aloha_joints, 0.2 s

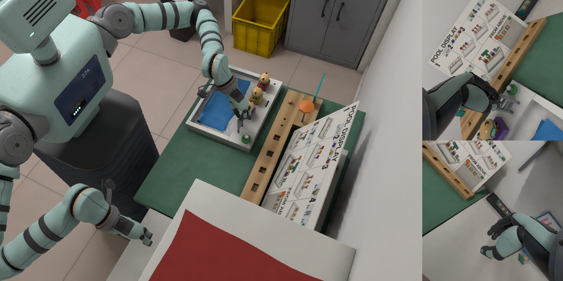R joints 32 73 -22 138 80 -100 92, 424 -263 151, 0 0 -100, 100 0 0, 24, tips 12 21 104, 18 58 105, 4 58 105. L joints 46 63 -39 120 70 -87 72, 503 223 112, 2 4 -100, -98 21 -1, 1, tips 13 -32 105, 18 -46 105, 3 -44 106. Torso joints 234. Base. Camera 755 -372 1056, -27 43 -86, 90 44 -6
[0.797, 1.097, -0.676, 2.086, 1.225, -1.525, 1.263, 0.01, 0.013, -0.032, 0.105, 0.018, -0.046, 0.105, 0.003, -0.044, 0.106, 0.564, 1.277, -0.392, 2.400, 1.391, -1.752, 1.607, 0.30, 0.012, 0.021, 0.104, 0.018, 0.058, 0.105, 0.004, 0.058, 0.105, 0.234, 0.000, 0.000, 0.000]

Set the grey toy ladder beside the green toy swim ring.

[0.781, 1.090, -0.680, 2.079, 1.202, -1.509, 1.254, 0.00, 0.011, -0.039, 0.102, 0.018, -0.043, 0.104, 0.004, -0.040, 0.103, 0.564, 1.277, -0.391, 2.401, 1.391, -1.751, 1.607, 0.31, 0.013, 0.020, 0.104, 0.018, 0.058, 0.105, 0.004, 0.058, 0.106, 0.234, 0.000, 0.000, 0.000]
